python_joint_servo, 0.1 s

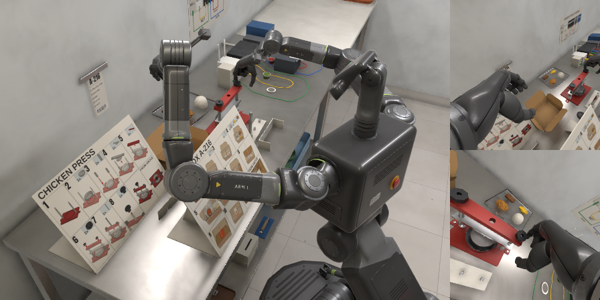R joints 103 30 -86 67 -96 64 -163, 665 -148 174, 0 1 -100, 93 38 0, 32, tips 15 17 124, 13 84 125, 6 43 74, -10 41 65, -21 39 59. L joints 122 60 -62 88 95 -91 39, 483 305 442, 16 -37 -91, -99 0 -17, 50, tips 15 -14 124, 21 -79 126, 4 -79 125, -12 -80 122, -28 -81 109. Torso joints 243. Base. Camera -385 873 1031, 58 -50 -64, -66 -76 0
right.servo_j([1.805, 0.526, -1.505, 1.176, -1.677, 1.122, -2.844])
right.gripper.move(0.032)
right.move_thumb(0.015, 0.017, 0.124)
right.move_index(0.013, 0.084, 0.125)
right.move_middle(0.006, 0.043, 0.074)
right.move_ring(-0.010, 0.041, 0.065)
right.move_little(-0.021, 0.039, 0.059)
left.servo_j([2.131, 1.044, -1.088, 1.530, 1.649, -1.580, 0.684])
left.gripper.move(0.050)
left.move_thumb(0.015, -0.014, 0.124)
left.move_index(0.021, -0.079, 0.126)
left.move_middle(0.004, -0.079, 0.125)
left.move_ring(-0.012, -0.080, 0.122)
left.move_little(-0.028, -0.081, 0.109)
torso.move(0.243)
base.move(0.000, 0.000, 0.000)

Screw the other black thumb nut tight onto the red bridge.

right.servo_j([1.811, 0.571, -1.510, 1.277, -1.694, 1.131, -2.784])
right.gripper.move(0.027)
right.move_thumb(0.015, 0.018, 0.124)
right.move_index(0.014, 0.075, 0.125)
right.move_middle(0.006, 0.044, 0.074)
right.move_ring(-0.010, 0.041, 0.066)
left.servo_j([2.131, 1.047, -1.087, 1.531, 1.651, -1.581, 0.683])
left.move_index(0.021, -0.079, 0.125)
left.move_middle(0.004, -0.080, 0.125)
left.move_little(-0.028, -0.082, 0.109)
